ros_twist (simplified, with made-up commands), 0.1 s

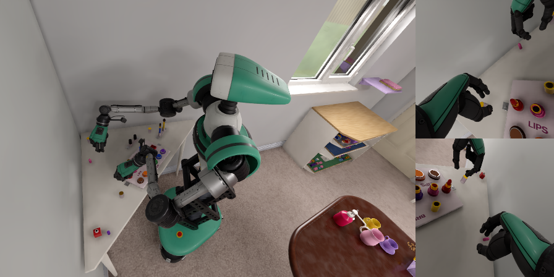R 568 -197 99, 9 -2 -100, 18 98 -1, 24, tips 15 27 124, 24 67 126, 6 66 125, -10 40 66, -21 39 60. L 427 -1 100, 6 4 -100, -98 -21 -7, 24, tips 15 -28 125, 24 -67 126, 6 -66 125, -10 -40 66, -21 -39 60. Base. Camera 292 571 1019, -28 -66 -70, -96 16 23

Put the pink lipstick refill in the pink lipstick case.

right_twist: {linear: {x: 0.132, y: 0.064, z: -0.040}, angular: {x: 0.06, y: -0.23, z: -0.64}}
right_gripper: {position: 0.024}
right_thumb: {thumb_x: 0.000, thumb_y: 0.000, thumb_z: 0.000}
right_index: {index_x: 0.000, index_y: 0.000, index_z: 0.000}
right_middle: {middle_x: 0.000, middle_y: 0.000, middle_z: 0.000}
right_ring: {ring_x: 0.000, ring_y: 0.000, ring_z: 0.000}
right_little: {little_x: 0.000, little_y: 0.000, little_z: 0.000}
left_twist: {linear: {x: 0.023, y: 0.120, z: 0.003}, angular: {x: -0.05, y: 0.01, z: -0.66}}
left_gripper: {position: 0.024}
left_thumb: {thumb_x: 0.000, thumb_y: 0.000, thumb_z: 0.000}
left_index: {index_x: 0.000, index_y: 0.000, index_z: 0.000}
left_middle: {middle_x: 0.000, middle_y: 0.000, middle_z: 0.000}
left_ring: {ring_x: 0.000, ring_y: 0.000, ring_z: 0.000}
left_little: {little_x: 0.000, little_y: 0.000, little_z: 0.000}
cmd_vel: {linear: {x: 0.000, y: 0.000}, angular: {z: 0.00}}
